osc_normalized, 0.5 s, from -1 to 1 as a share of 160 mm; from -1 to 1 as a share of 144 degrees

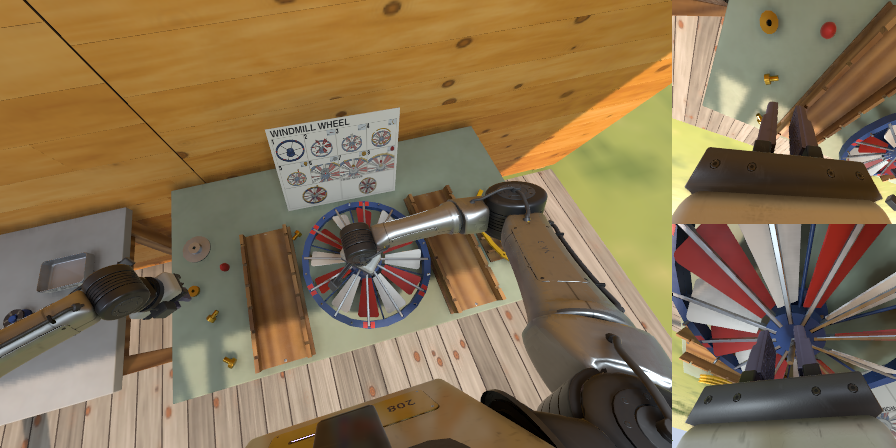R 324 -123 123, -14 -13 -98, 71 68 -19, 26. L 352 353 195, 0 -1 -100, 39 -92 1, 18. Base. Head -15 69. Camera 214 -14 800, 35 -9 -93, -26 -97 0

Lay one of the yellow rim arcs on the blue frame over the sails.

[-0.008, -0.576, 0.244, 0.007, -0.012, -0.172, 0.45, 0.000, 0.000, 0.000, 0.000, 0.000, 0.000, 0.62, 0.000, 0.000, 0.000, 0.000, 0.000]
